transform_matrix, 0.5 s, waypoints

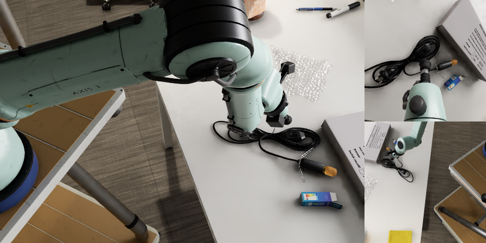R 689 425 90, 34 38 -86, 92 6 39, 40. Camera 771 -211 860, -32 53 -78, 88 46 -5
matrix: -0.200 0.920 0.338 0.689 0.924 0.062 0.378 0.425 0.326 0.388 -0.862 0.090; gripper: 0.040

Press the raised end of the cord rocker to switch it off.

matrix: -0.199 0.921 0.336 0.676 0.925 0.063 0.375 0.410 0.324 0.386 -0.864 0.125
